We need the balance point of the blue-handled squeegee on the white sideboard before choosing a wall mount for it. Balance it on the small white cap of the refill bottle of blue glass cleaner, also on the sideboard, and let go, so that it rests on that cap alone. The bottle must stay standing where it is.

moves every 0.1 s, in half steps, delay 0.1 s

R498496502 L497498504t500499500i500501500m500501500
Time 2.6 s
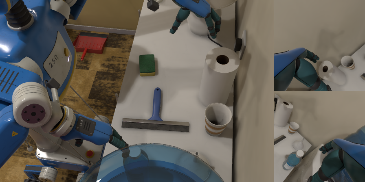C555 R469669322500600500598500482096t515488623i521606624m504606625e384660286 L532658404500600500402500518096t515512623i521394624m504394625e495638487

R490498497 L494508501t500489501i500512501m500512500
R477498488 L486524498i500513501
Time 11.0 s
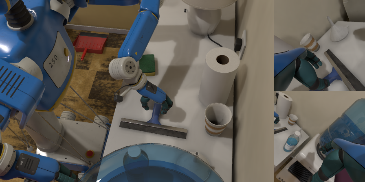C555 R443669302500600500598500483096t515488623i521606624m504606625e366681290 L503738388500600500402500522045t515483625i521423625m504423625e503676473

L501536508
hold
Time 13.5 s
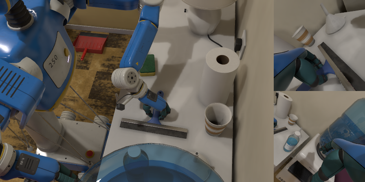C555 R443669302500600500598500483096t515488623i521606624m504606625e366681290 L504751389500600501402500522021t515471624i521436625m503435625e502684473

L498482502
L498466502
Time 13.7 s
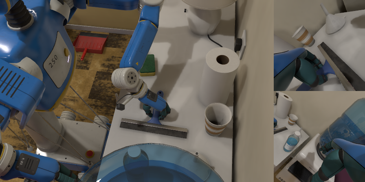C555 R443669302500600500598500483096t515488623i521606624m504606625e366681290 L504751389500600501402500522021t515472624i521436625m503435625e502684473

L498448500
L497436495e505462495
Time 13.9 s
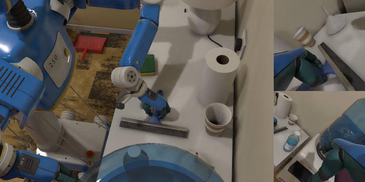C555 R443669302500600500598500483096t515488623i521606624m504606625e366681290 L504749389500600501402500522021t515472624i521436625m503435625e502683474

L494418485e506454489
L491408478e504448476
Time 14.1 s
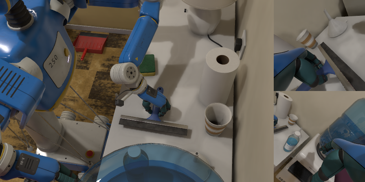C555 R443669302500600500598500483096t515488623i521606624m504606625e366681290 L504743389500600501402500522021t515472624i521436625m503435625e503679473

L489402468500502500500
L488404462500504500500
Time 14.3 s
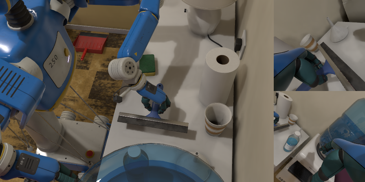C555 R443669302500600500598500482096t515488623i521606624m504606625e366682290 L503734386500600500402500522021t515472624i521436625m503435625e503674471

L486404457
L484402457500504500500
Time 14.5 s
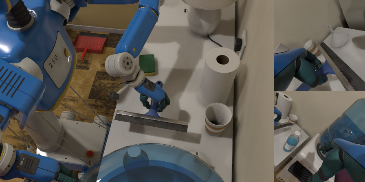C555 R443669302500600500598500482096t515488623i521606624m504606625e366682290 L502724382500600500403500523021t515472624i521436625m503435625e503669468

L484404457500506500500e492444460
L485404455498506500500
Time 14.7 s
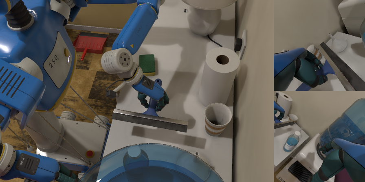C555 R443669302500600500598500482096t515488623i521606624m504606625e366681290 L501715378500600501403500524021t515472624i521436625m503435625e503665464

L483408451498506500500
L482412445
